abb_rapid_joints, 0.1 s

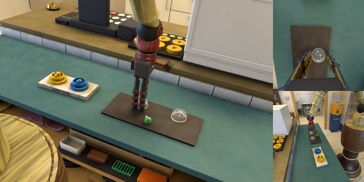R joints 10 30 35 84 0 30 -106, 607 -103 31, 0 0 -100, 100 10 0, 52. Torso joints 243. Camera -111 -365 568, 78 31 -55, 42 -91 8
MoveAbsJ [10.2,30.1,34.8,84.3,-0.1,30.4,-105.7], vmax, fine, tool0;
g_MoveTo 52.4;
Set_torso [243.1];

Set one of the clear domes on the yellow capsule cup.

MoveAbsJ [10.1,28.1,34.3,85.3,-0.1,31.9,-105.6], vmax, fine, tool0;
g_MoveTo 50.9;
